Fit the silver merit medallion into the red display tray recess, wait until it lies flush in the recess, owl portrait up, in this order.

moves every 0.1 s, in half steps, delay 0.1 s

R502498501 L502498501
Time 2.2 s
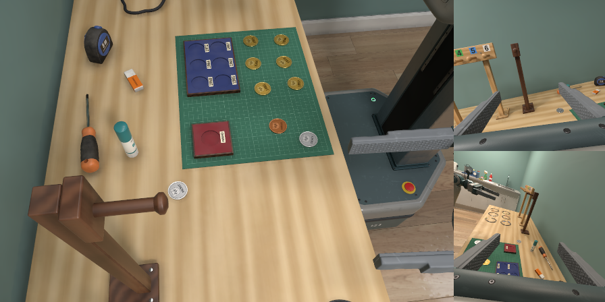C560 R493582435483521404403480513128e540619558 L537595292400509498498503600128e627668311

Le517496493
Le546488485
Le574480477
Le588472473
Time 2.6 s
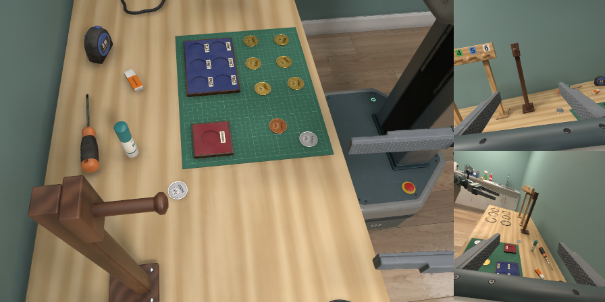C560 R493582435483521404403480513128e540619558 L537595292400509498498503600128e629668310

Le591466472
Le591462472
Le589458471
Le586454472
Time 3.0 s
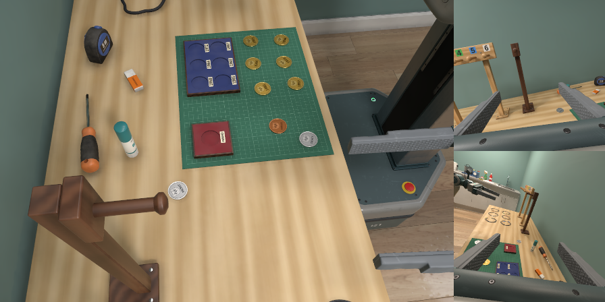C560 R493582435483521404403480513128e540619558 L537595292400509498498503600128e643663305

Le584450471
Le571452475
hold
hold
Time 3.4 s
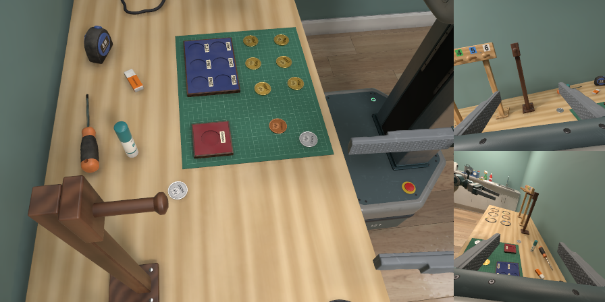C560 R493582435483521404403480513128e540619558 L537595292400509498498503600128e656656301

hold
hold
hold
L491502504499502497500
L476506508501504494494
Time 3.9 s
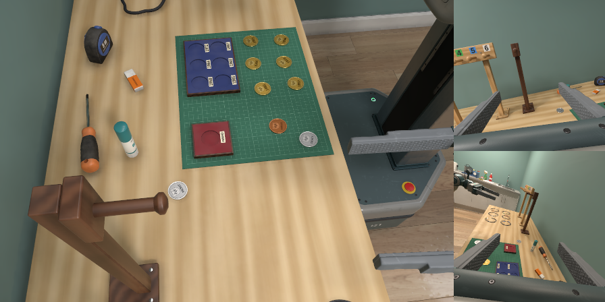C560 R493582435483521404403480513128e540619558 L537595292400509498498503600128e658653300

L448518518500510487500
L423528528501514480488e455448434
L402542538499518475500
L393552547499522470485
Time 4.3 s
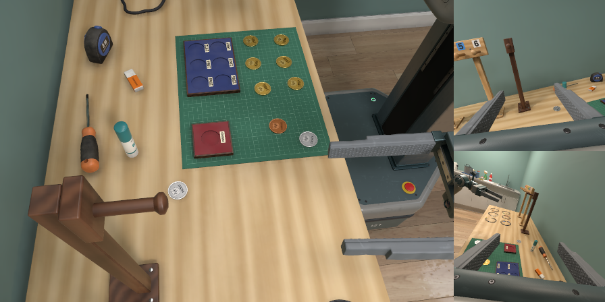C560 R493582435483521404403480513128e540619558 L529598294401516503504503600110e654650295

L391560552498522470500
L393566556496522469483
L397572558496522469500
L399576558496522469485
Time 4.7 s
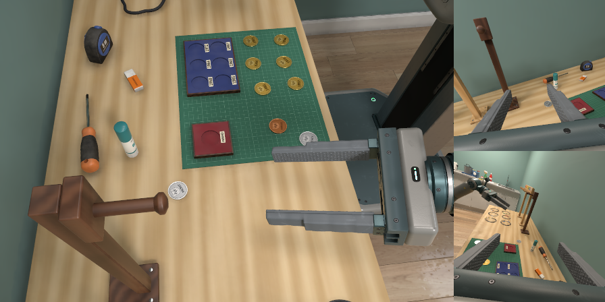C560 R493582435483521404403480513128e540619558 L511607302406531514516502599078e643638283

L405580555495522470500
L413584552493522470489
L419586549492522471500
L422590548492522471496
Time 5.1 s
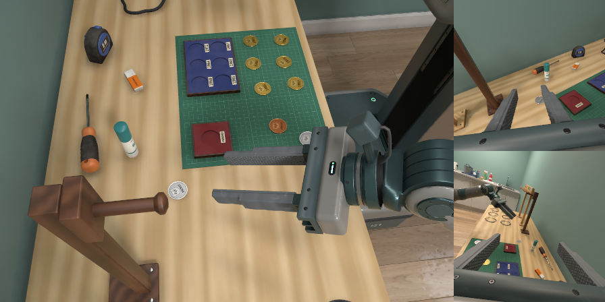C560 R493582435483521404403480513128e540619558 L496620311415546524528501596052e630625274

L425596547490524470500
L425602547489524468500
L432606546487524469500
L441604542488524471500
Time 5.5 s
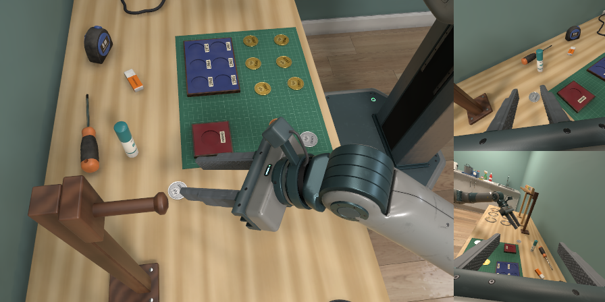C560 R493582435483521404403480513128e540619558 L484635317427561531539500592048e612623274

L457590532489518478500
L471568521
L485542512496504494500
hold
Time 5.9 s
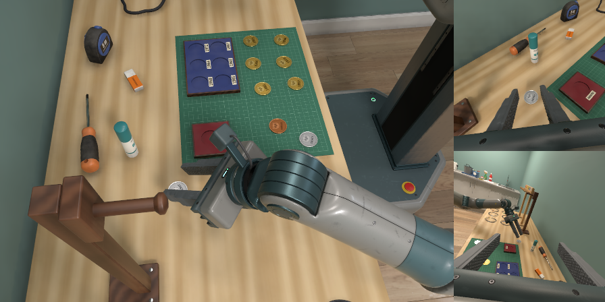C560 R492583435483521404403480513128e540619558 L477649322438570534548500588048e598628280

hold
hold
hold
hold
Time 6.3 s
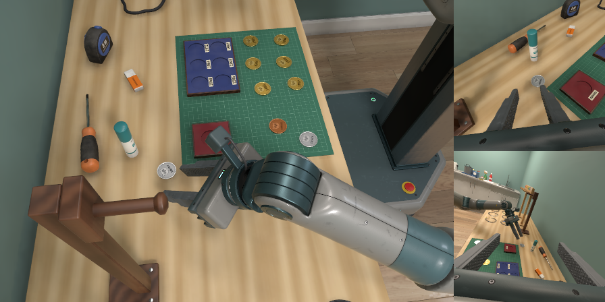C560 R493582435483521404403480513128e540619558 L476651323438571534548500588048e597629281

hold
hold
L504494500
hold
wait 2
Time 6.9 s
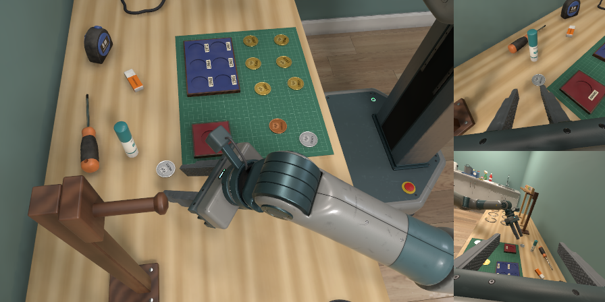C560 R493582435483521404403480513128e540619558 L476651322438571534548500588048e597629281

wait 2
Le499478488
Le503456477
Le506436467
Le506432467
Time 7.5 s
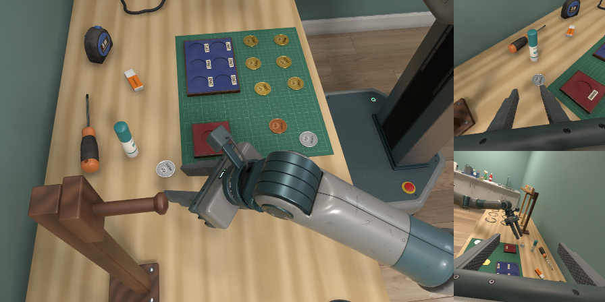C560 R493582435483521404403480513128e540619558 L476651322438571534548500588048e597626279

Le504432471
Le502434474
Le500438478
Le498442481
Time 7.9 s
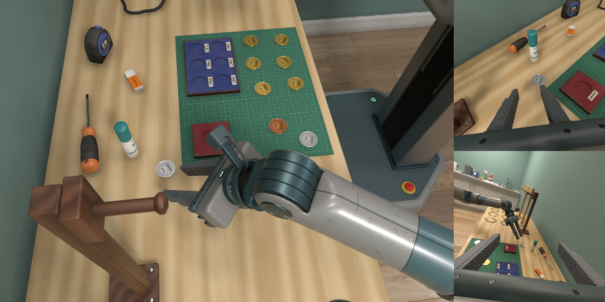C560 R493582435483521404403480513128e540619558 L476651322438571534548500588048e598616274

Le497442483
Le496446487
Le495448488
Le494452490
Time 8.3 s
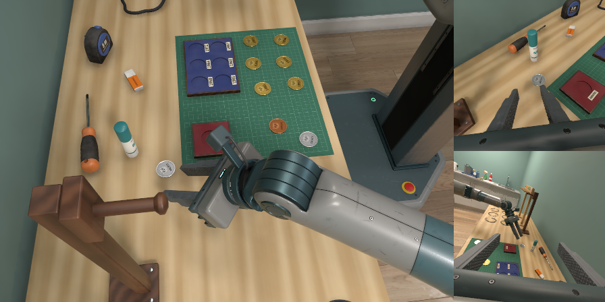C560 R493582435483521404403480513128e540619558 L476651322438571534548500588048e598606271

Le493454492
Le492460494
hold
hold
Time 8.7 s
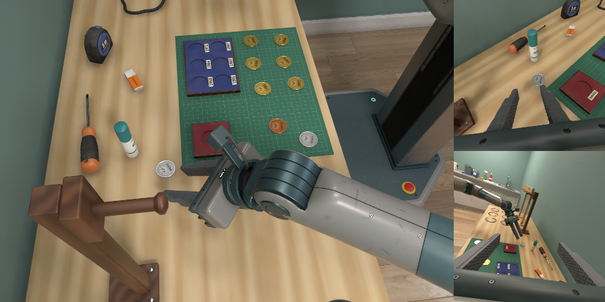C560 R493582435483521404403480513128e540619558 L476651322438571534548500588048e598599269

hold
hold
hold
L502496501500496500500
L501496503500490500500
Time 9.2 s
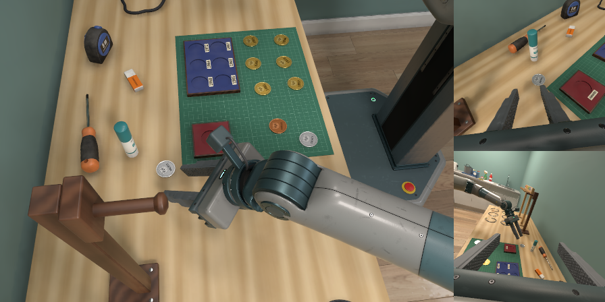C560 R493582435483521404403480513128e540619558 L476651322438571534548500588048e598597269

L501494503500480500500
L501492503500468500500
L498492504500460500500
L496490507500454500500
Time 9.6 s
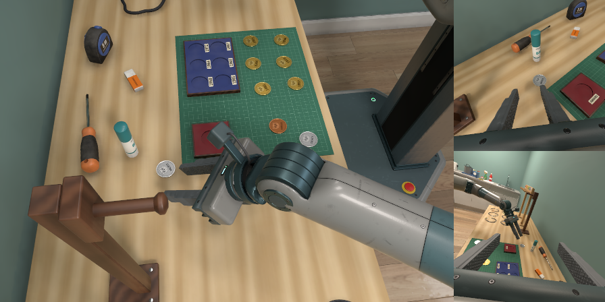C560 R493582435483521404403480513128e540619558 L476651322436571529540500592048e598597269

L494488508499452502500
L493488510499450502500
L492490512499448502500
L493490514500448500500
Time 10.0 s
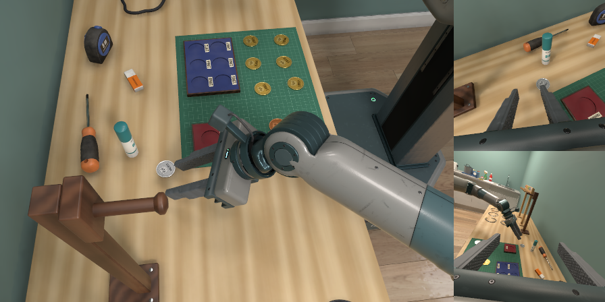C560 R493582435483521404403480513128e540619558 L475649323431571512517500599048e594600270

L490492515500448500500e432528533
L492492516500448500500
L491492518499448502500
L490494520499448502500
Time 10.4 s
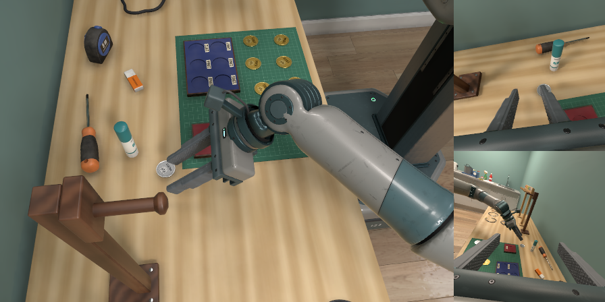C560 R493582435483521404403480513128e540619558 L474649325430571493489500599048e585604275

L490496520499450502500
L490496520500450500500
L493498519498450499500
L493498519498448499500e410522571
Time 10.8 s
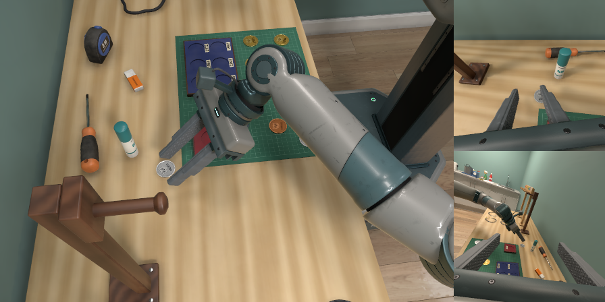C560 R493583435483521404403480513128e540619558 L472648328434571474463499593048e573609283

L493500519498448499500e410506571
L493502519500448500500e414494568
L494502517500450500500e419484567
L495502515500450500500e421476567
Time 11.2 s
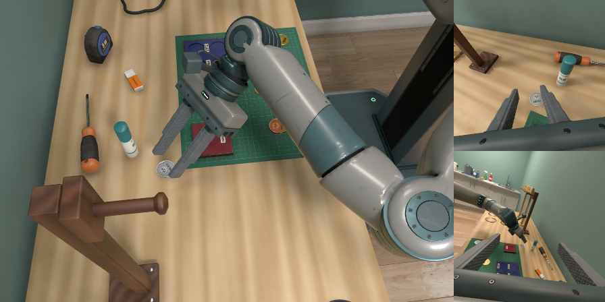C560 R493582435483521404403480513128e540619558 L471649331444571457439500579048e560611293

L495504513498450499500e426474566
L496504512498450499500e431472566
L497506510498452499500e437470562
L499506506499456502500e447472556
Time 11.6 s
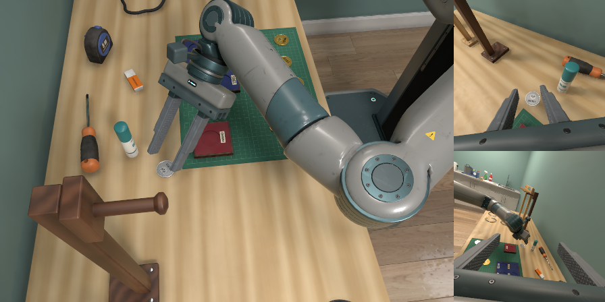C560 R493583435483521404403480513128e540619558 L469650333458571444420500560048e548608303

L501508503499466502500
L500510500500476500500e474484529
Le485488517
L500504500500494500500
